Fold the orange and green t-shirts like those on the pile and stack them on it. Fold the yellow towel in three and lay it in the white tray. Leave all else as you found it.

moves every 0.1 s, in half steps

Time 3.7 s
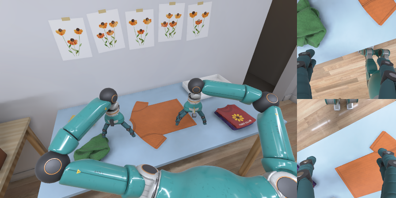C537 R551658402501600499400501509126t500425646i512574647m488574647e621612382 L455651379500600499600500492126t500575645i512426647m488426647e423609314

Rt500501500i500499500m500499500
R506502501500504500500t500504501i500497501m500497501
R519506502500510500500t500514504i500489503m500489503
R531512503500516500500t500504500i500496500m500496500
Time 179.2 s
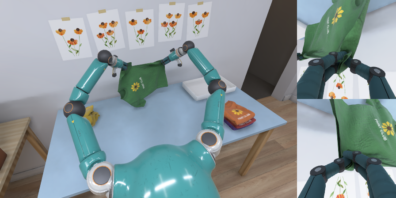C537 R522620516442562552434500425000t500501640i512501643m488508646e588623430 L452610484517562576403499522000t500503640i512493644m488493645e410614385

R511542469493484489500 L510546463488518503500
R512542464493484489500 L510542461489518505500
R512542464493484489500 L512540460489516505500
R514540464494484491500e530508487 L513540460491514504500
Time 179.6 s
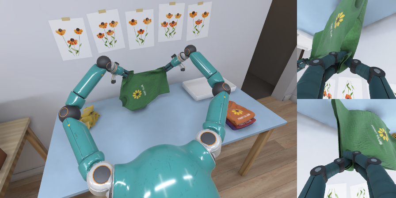C537 R525631507441570541444502417000t500501640i512500643m488508646e594626428 L455621474525570567407499536000t500503640i512493644m488493645e404618383

R512538464494486493500 L513542460491514504500
R514538462494488493500 L513542458490512502500
R514540462494488491500 L512540460490512502500
R512540464494488491500 L512540460493512504500
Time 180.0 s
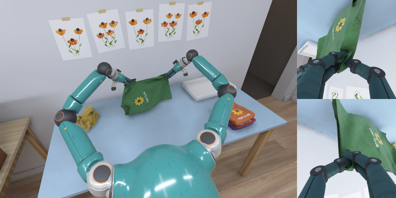C537 R528639500442574533451501413000t500501640i512500643m488508647e601628425 L458629466529574561410499543000t500503640i512493644m488493645e398622381

R512538464496486493500 L513540460493512504500e480510486
R512538462496486493500 L513540458490514502500e483508488
R512538464494488491500 L512540460491514504500
R512540464493486489500 L512542460491514506500
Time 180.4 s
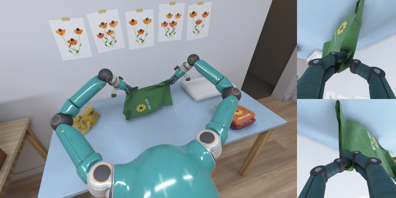C537 R531648490444579524461500408000t500501640i512500643m488508647e606630422 L461640456532579553415499553000t500503640i512494644m488493645e394625378

R512542464497486488500t500520486 L513544460489514507500
R512540462497486488500 L513542460490514509500
R512540462497486486500 L514542462490514510500
R512540464497486486500 L514542462490514509500
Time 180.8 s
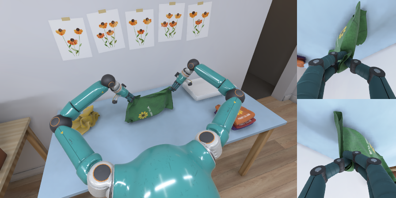C537 R534657482449585517471502404000t500501640i512500643m488508647e611632420 L464649447532584543422498562000t500503640i512494644m488493645e392627377

R513540466497488486500 L514542462490512509500
R512538464497486486500e513496487 L514542462490512509500
R512540462497486486500 L515542460490514509500
R512538464497486488500 L515542460492514508500
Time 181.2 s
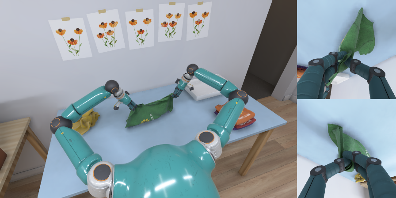C537 R537666474457590510481502402000t500501640i512500643m488508647e614632417 L467659438530589534428498569000t500503640i512494644m488493645e392630377

R512540464497486488500 L514542462492512508500i500520489
R512540464497488486500 L514542462490512509500
R512538464497488486500 L516542462490514510500
R512538464497486486500 L516542462490514510500
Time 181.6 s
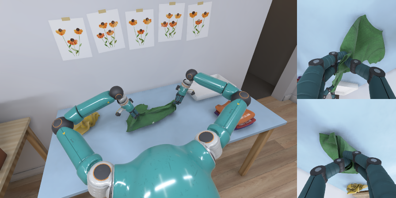C537 R539674466464593505490502401000t500501640i512500643m488508647e616633415 L470667430527593526434498575000t500503640i512494644m488493645e392632378

R512538462497486486500 L514542462490514509500
R510536463497486488500 L514542462490514509500
R510536465499488488500 L513542460490512510500e508500508
R510536465499490488500 L515542460492510510500e508500508
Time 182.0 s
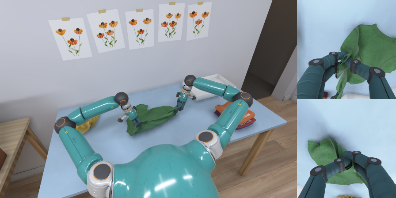C537 R542683457473596500501501400000t500501640i512500643m488508647e618633413 L473677420522596515443500582000t500503640i512494644m488493645e393634380

R510536461501490487500 L515540460494510510500e513508513
R512536460501490487500 L515542460494510512500
R512534462501490487500 L515542460494510512500
R510534465501490487500 L515542460492508510500
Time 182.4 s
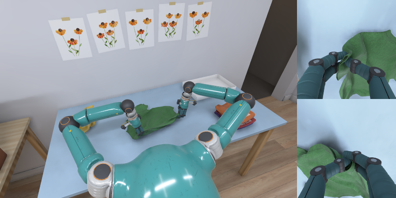C537 R545691449483598500509501400000t500501640i512500643m488508647e620633411 L476687411515598510449499586000t500503640i512494644m488493645e396636383

R510534463501490487500 L515542460492508510500
R510534463501492485500 L513542460494510512500
R510532463501492485500 L515542460494512512500
R510532463501490487500 L515542460492510512500
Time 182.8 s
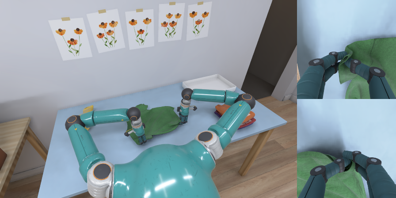C537 R547698440493600500516501401000t500501640i512500643m488508647e620634411 L479696402507600504456499590000t500503640i512494644m488493645e401639388

R510530465501490487500 L514540462492510512500
R508524472502492489500 L511532469494508510500
R506516480500494492500 L509522477495506507500
R504508489 L506510488
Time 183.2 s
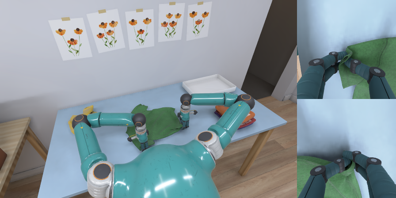C537 R549703435500600500521500402000t500501640i512500643m488508647e620635411 L481702396500600500461500592000t500503640i512494644m488493645e407642392

R501504496500498498500
hold
hold
hold
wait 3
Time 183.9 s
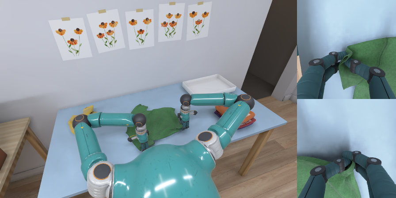C537 R549703435500600500522500402000t500501640i512500643m488508647e620636412 L481702396500600500461500592000t500503640i512494644m488493645e407642392

R503500493 L499494504500502500500
R507498486 L498486511500504500500
R511498483500502500500 L496478517500506500500
R511498483 L495472524500506500500
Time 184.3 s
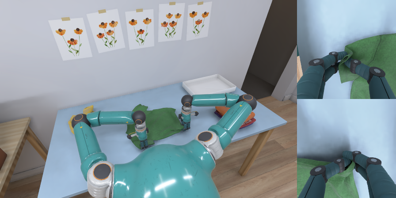C537 R551703432500600500521500402000t500501640i512500643m488508647e621635410 L481700398500600500464500593000t500503640i512494644m488493645e407641392

R508496488498502500500 L496470528500506500500
R505494495 L496470528500506498500
R502494502498500500500 L496470528498506498500
R501494504496500499500 L496470528498506498500e502480498
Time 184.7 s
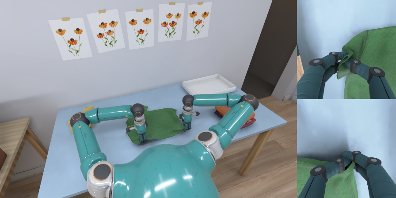C537 R552702431500600499520499402000t500501640i512500643m488508647e622634408 L480693404501600499468501595000t500503640i512494644m488493645e406638391

R499494506496502499500 L496472528498504498500
R498492509498502498500 L494472528496504499500
R498492509498502498500 L495472530496504499500
R498492509498500498500 L495474530496504499500
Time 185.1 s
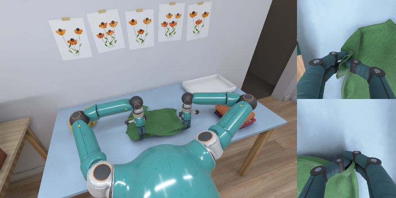C537 R552700432501600496519496402000t500501640i512500643m488508647e621634409 L479686411502600496471505596000t500503640i512494644m488493645e407635391

R498494511496500499500 L495474532496506499500
R496494511496502499500 L495474532496506499500
R497494513496502499500 L495476532495504497500
R497492513495500497500 L495476532495504497500
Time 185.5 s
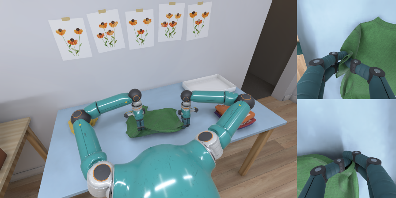C537 R551699435502600493518493402000t500501640i512500643m488508647e620635411 L478680418504600491475509596000t500503640i512494644m488493645e409633392

R497492513495500497500 L495478534493506497500
R495494515495502497500 L494480536493506497500
R495496515496502499500e485500514 L494484538493506497500
R495498515494502499500e485500514 L492492539495506497500
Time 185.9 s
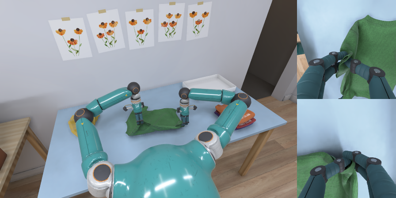C537 R550698438503599489517489402000t500501640i512500643m488508647e617635415 L477676426505599486480515597000t500503640i512494644m488493645e412633394

R497500515493500497500e487500513 L494504536495506497500
R497504513495500497500e487502513 L494516536493508497500
R496504511496500499500e492508510 L495524534495508497500
R498504509496500499500e490510510 L495528530496506499500
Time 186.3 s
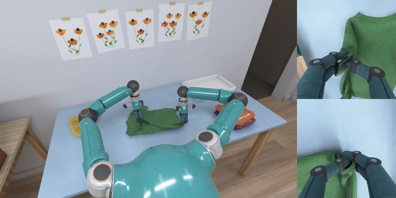C537 R549698441504599485516484403000t500501640i512500643m488508647e615636417 L475680434507598481485520597000t500503640i512494644m488493645e416635396

R497506507495500497500e490506510 L494530528496504499500
R498506509496500499500 L496530528495504497500
R498506509496500499500 L496530528497506497500
R498506509496500499500 L496530528497506497500
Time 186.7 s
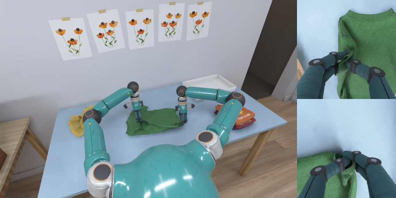C537 R549699443506598481516481403000t500501640i512500643m488508647e613637419 L474687440508597477490523597000t500503640i512494644m488493645e419639398

R498506509496500499500 L494528528495506497500
R498506509498500498500 L495528530495506497500
R497508507498500498500 L496528530495506497500
R498508509498500498500 L495528530495506497500
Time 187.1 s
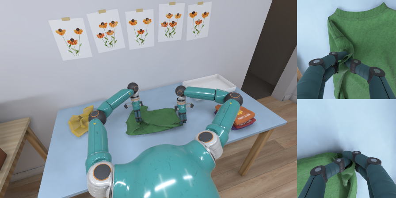C537 R548701444506598479516478404000t500501640i512500643m488508647e611639421 L473693446509596473495528596000t500503640i512494644m488493645e425643400

R498506509498500498500 L495528530497506497500
R498506509496500499500 L495528530497506497500
R498508509496500499500 L495528532498506498500
R497508507498500498500 L497528531496506499500
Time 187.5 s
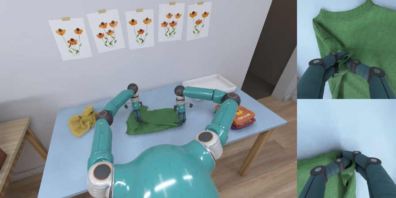C537 R548703446507597476516475404000t500501640i512500643m488508647e609640423 L472699453510595469500531595000t500503640i512494644m488493645e433646403

R497506507498500498500 L497522523497506497500
R499504504 L497514515500504498500
L498508509500502500500
hold
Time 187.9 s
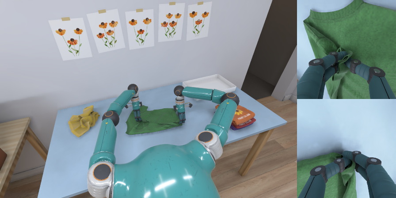C537 R548703447508597475515474405000t500501640i512500643m488508647e608641424 L472701456511594468503532595000t500503640i512494644m488493645e441648404

hold
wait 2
Rt500517488i500487492m500477487 L500498500t500482489i500517491m500519490
Rt500506497i500496498m500487493 L500498500498500500500t500494497i500507497m500509496
R498496502t500484504i500515503m500506499 L498496502t500513504i500490502m500492501
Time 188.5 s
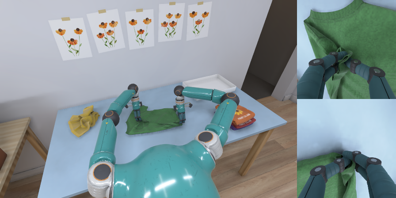C537 R548703447508597475515474405000t500501640i512500642m488508647e608641424 L472701456511594467502532595000t500503640i512494644m488493645e442648404

R499494504t500486505i500513504m500504500 L499496504t500514505m500492502
R499494506t500474506i500524505m500513500 L499494504t500524505i500481502m500482502
R497492507t500484505i500514504m500506501 L499492506t500509502i500493501m500493501
R496492511t500487501i500512501m500511500 L499492515t500510500i500490500m500490500
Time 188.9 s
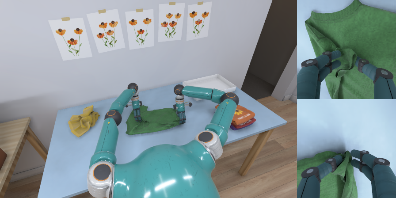C537 R547702448508597475516474405021t500480645i512519647m488518647e607641424 L471700457510594467502533594026t500522646i512479647m488479647e446647404

R498494517t500493500i500507500m500508500 L497494515t500504500i500495500m500495500e582494500
R499496521 Le559498497
R497498521
R497498515
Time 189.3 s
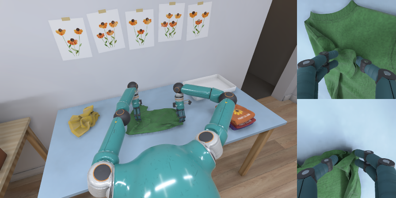C537 R547701452508597475516474405035t500473645i512525647m488525647e605641426 L471699459511594467503533594034t500526645i512475646m488475647e457646404

hold
R500500500
hold
hold
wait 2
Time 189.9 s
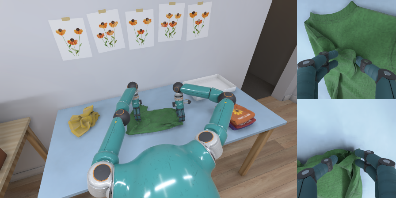C537 R547701453508597475516474405035t500473645i512526647m488526647e604641426 L471699459510594467502533594034t500526645i512475646m488475647e457646404

R500492500502500500500 L502492502504500501500e454494504
R500484500504502501500 L503482495507502503500e412488502
R500472500506504501500 L500472490511504502500
R502466498508506500500t500501500 L502466491515506501500
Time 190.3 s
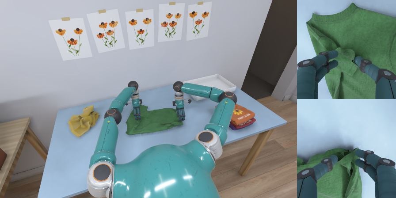C537 R547698453507597477515476404035t500473645i512526647m488526647e605640425 L471697458508595470503529596034t500526645i512475646m488475647e443644404

R500470500511510502500 L503468497515508503500
R498482502511516502500i500499500 L500482502515510503500i500501500m500501500
R497486507511518504500m500499500 L497488507515512503500
R496486509513518503500 L496488509515512503500t500499500i500501500
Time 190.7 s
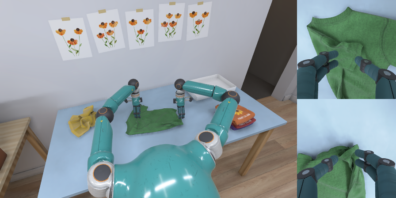C537 R546692454504599486504485401034t500474645i512525647m488526647e608637423 L471691458504598483510517598034t500526646i512475646m488475647e435640402

R496484511513518501500 L496488511515512503500
R494484512511518502500i500499500 L495488513515512503500m500501500
R493486514511518502500t500501500 L493488516515512503500
R493488516513518501500 L493490516513512503500
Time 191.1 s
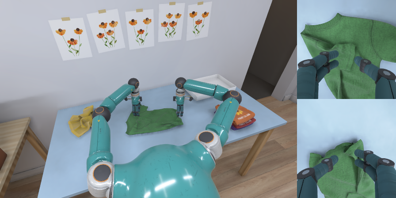C537 R545689457501600494490495401033t500474645i512524647m488525647e609636422 L470688462501600494519506598032t500525645i512476646m488476647e431638402

R495488513511514502500 L495492515511510502500
R496490509507510503500 L496494511508506500500
L497496507504504501500
R498500502
